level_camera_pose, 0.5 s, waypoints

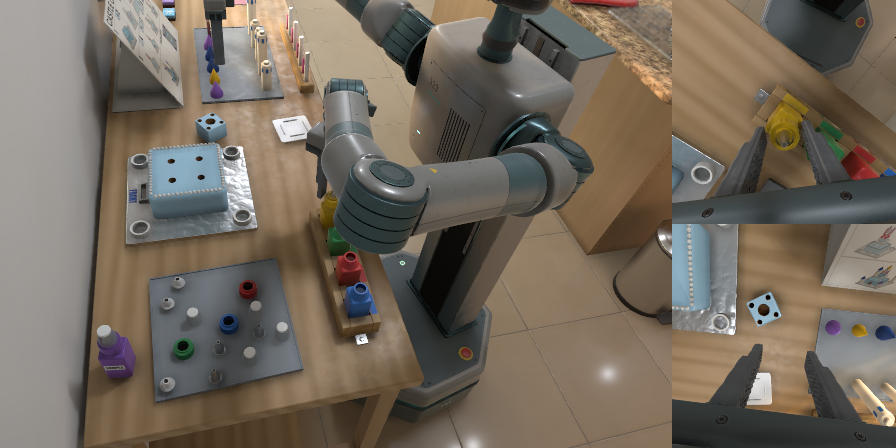R -231 699 1149, 0 100 0, -20 0 98, 56. L 65 800 770, 0 100 0, 85 0 -52, 47. Base. Camera 1767, 7 75 65, 100 -9 0
R442675537500600500480500598056 L516700442500600500585500448047 B500500500

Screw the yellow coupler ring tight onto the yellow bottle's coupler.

L516700442500600500580500561047
